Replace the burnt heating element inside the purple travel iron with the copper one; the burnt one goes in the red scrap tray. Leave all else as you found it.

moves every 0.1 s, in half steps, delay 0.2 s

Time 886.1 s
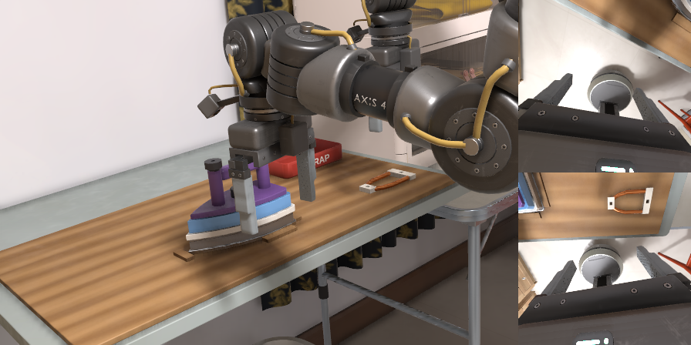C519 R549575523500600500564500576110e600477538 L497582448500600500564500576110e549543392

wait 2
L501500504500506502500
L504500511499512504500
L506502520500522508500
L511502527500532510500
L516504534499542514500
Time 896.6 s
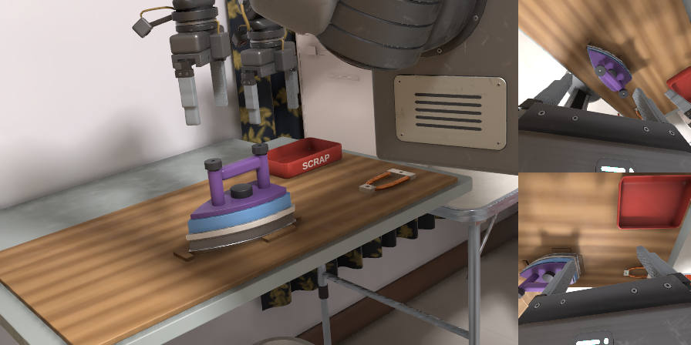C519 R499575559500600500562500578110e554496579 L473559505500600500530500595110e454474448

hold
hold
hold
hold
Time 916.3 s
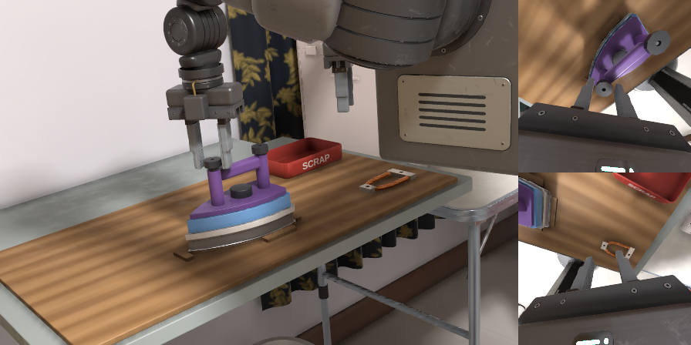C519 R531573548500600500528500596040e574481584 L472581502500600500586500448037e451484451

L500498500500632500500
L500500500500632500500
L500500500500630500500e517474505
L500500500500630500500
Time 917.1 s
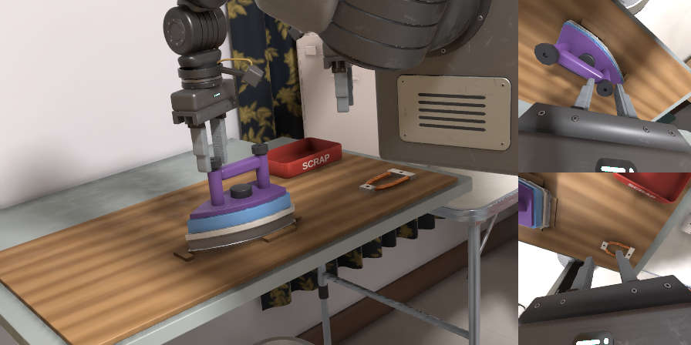C519 R531573548500600500528500596040e574481584 L472581502500600500432500427037e457474453

L500500500500630500500e494506497
L500500500500630500500
L500500500500630500500e496502497
L500500500500632500500
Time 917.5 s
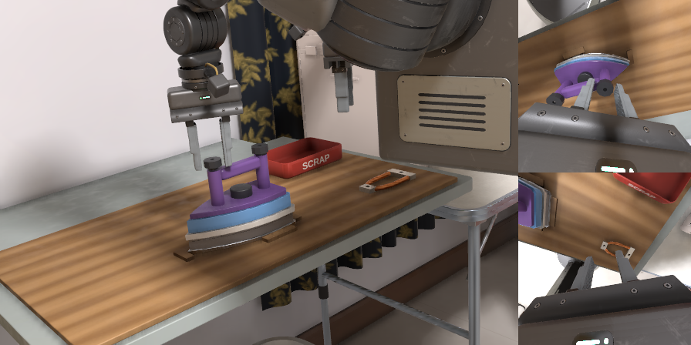C519 R531573548500600500528500596040e574481584 L472580502500600500400500507037e458474453

L500500500500630500500e500498498
L500500500500630500500e498502500
L500498500500632500500e496502497
L498500498500632500500e498502500
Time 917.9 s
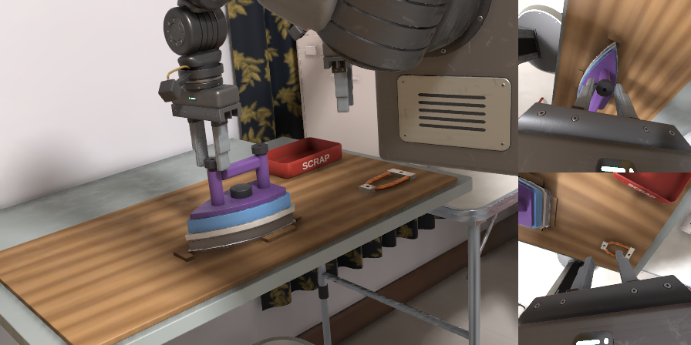C519 R531573548500600500528500596040e574481584 L472581503500600500443500582037e458474454

L500500498500622500500
L500500500500582500500
L500498500500536500500
hold
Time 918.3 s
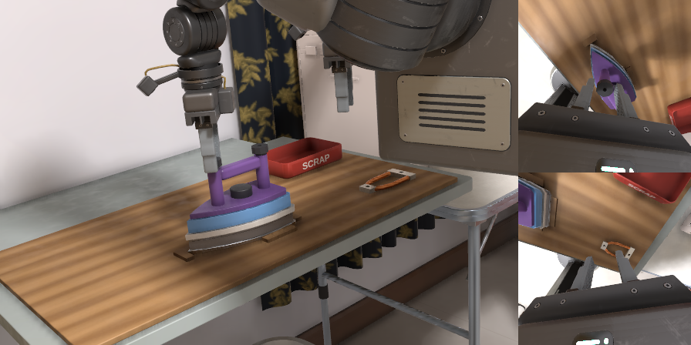C519 R531573548500600500528500596040e574481584 L472580502500600500523500597037e459473454

L500500500
hold
L500500500500490500463
L500500500500474500500
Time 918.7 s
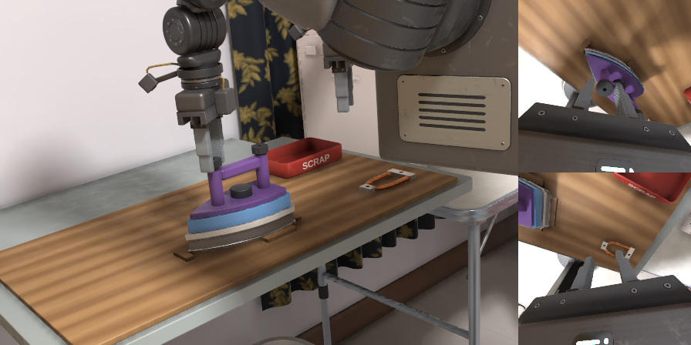C519 R531573548500600500528500596040e574481584 L472581502500600500531500595037e459473454

L500500500500442500500
L500500500500406500500
L500500500500380500500
L500500500500370500500
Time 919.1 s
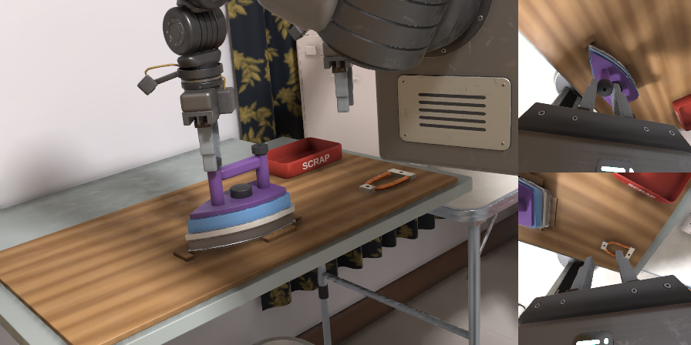C519 R531573548500600500528500596040e574481584 L472580502500600500496500600026e457475453

L500500500500368500500
L500500500500368500500
L500500500500368500500e487520495
L500500500500370500500
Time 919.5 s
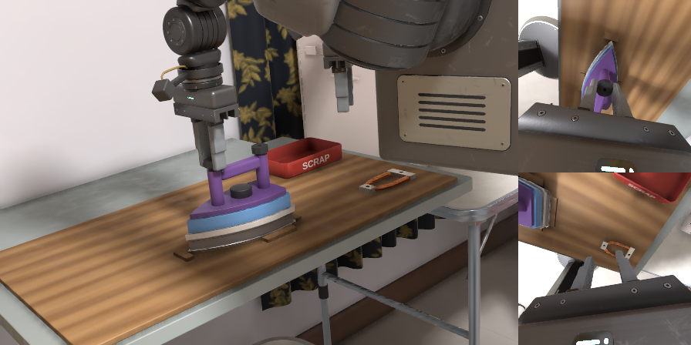C519 R531573548500600500528500596040e574481584 L472580502500600500420500560026e453480452

L500500500500370500500
L500500500500370500500
L500500500500368500500
L500500500500370500500e492520498
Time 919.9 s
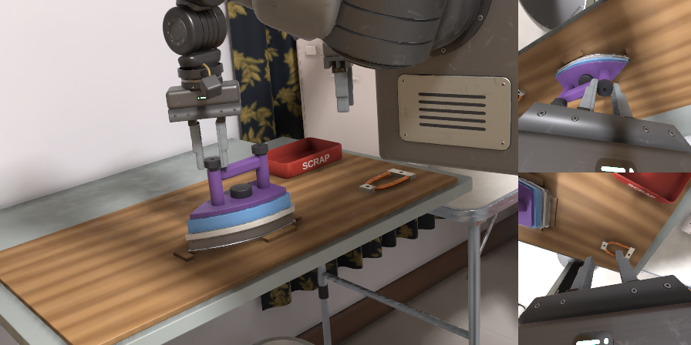C519 R531573548500600500528500596040e574481585 L472580502500600500403500475026e451485451

L500500500500368500500
L500500500500368500500e498504500
L500500500500370500500e500498500
L500500500500368502500
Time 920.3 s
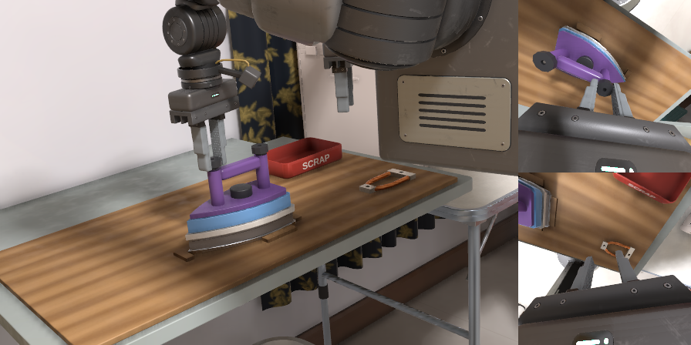C519 R531573548500600500528500596040e574481584 L472580502500600500457500409026e449488451

L500500500500370500500e500500500
L500500500500370500500
L502500500500368502500e500500500
L500500500500368500500e504492501
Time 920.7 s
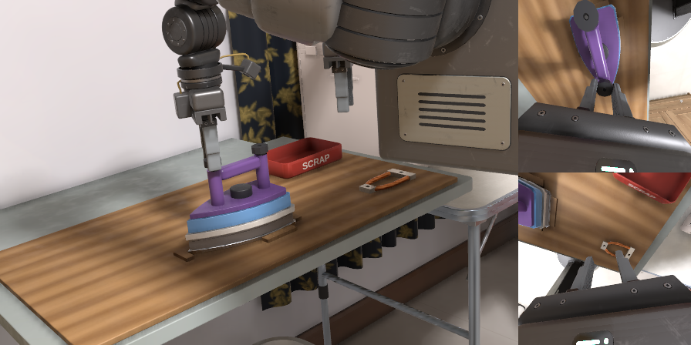C519 R531573548500600500528500596040e574481585 L472580502500600500544500410026e449488451

L500500500500370500500
L500500500500370500500e502496500
L500500500500368500500e500500500
L500500500500368500500
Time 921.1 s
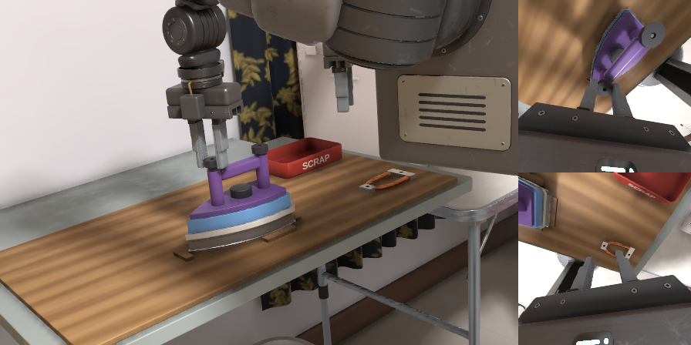C519 R531573548500600500528500596040e574481584 L472580502500600500597500477026e449488450

L500500500500394500500
L500500500500442500500
hold
hold
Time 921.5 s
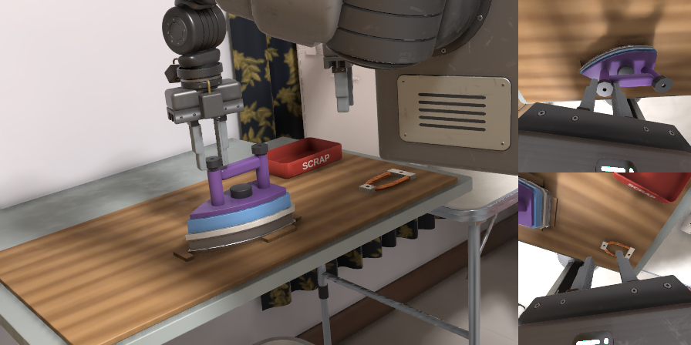C519 R531573548500600500528500596040e574481584 L472580502500600500589500545026e448490450

hold
L500500500500518500511
L500500500500540500500e506486501
L500500500500578500500
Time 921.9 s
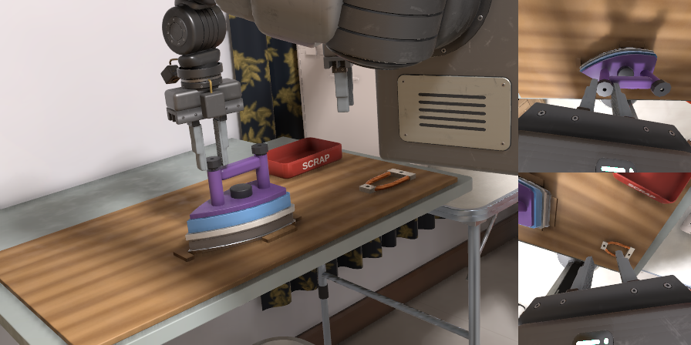C519 R531573548500600500528500596040e574481584 L472580502500600500590500543026e448490450

L500500500500608500500
L500500500500628500500
L500498500500632500500e513472505
L500500498500632502500
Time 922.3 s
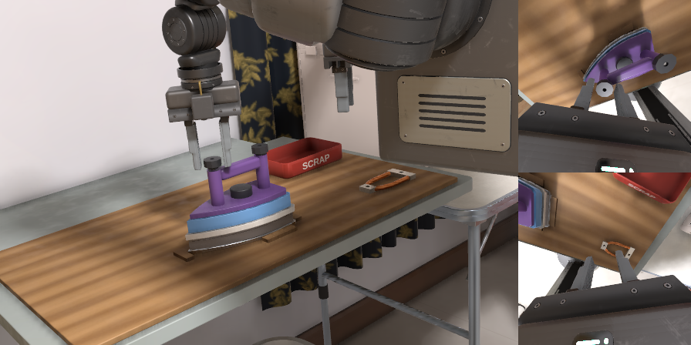C519 R531573548500600500528500596040e574481584 L472580503500600500598500480037e450487451

L500498500500630500500
L502500500500632500500e513476505
L500498500500630500500
L500500498500630500500
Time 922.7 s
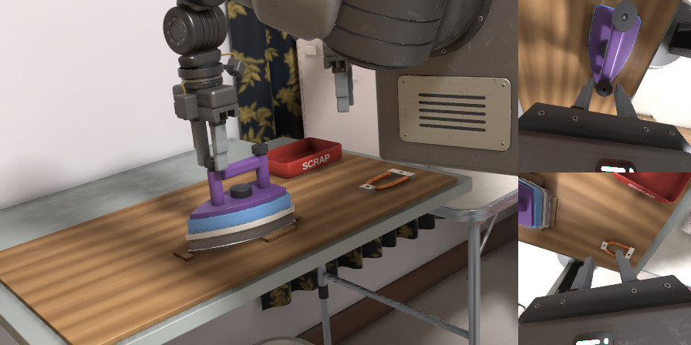C519 R531573548500600500528500596040e574481584 L472580503500600500545500411037e453482452

L500500500500632500500e517474505
L500500500500632500500
L500500500500632500500
L500500500500630500500
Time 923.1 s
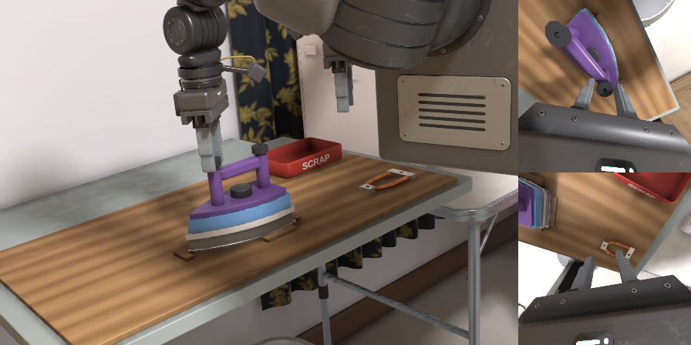C519 R531573548500600500528500596040e574481585 L472580503500600500459500409037e456476453

L500500500500632500500
L500498500500630500500e508490502
L500498500500632500500e498500498
L498500500500632500500
